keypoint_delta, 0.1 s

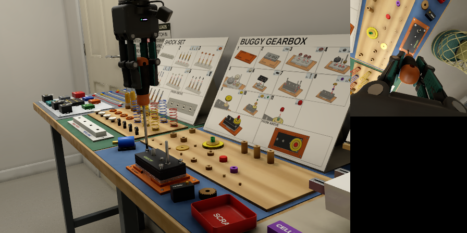R -79 93 742, 0 100 0, -75 0 -66, 30. Camera 291, -1 24 97, 100 6 0

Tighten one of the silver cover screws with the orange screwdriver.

R500502501502500477498500523
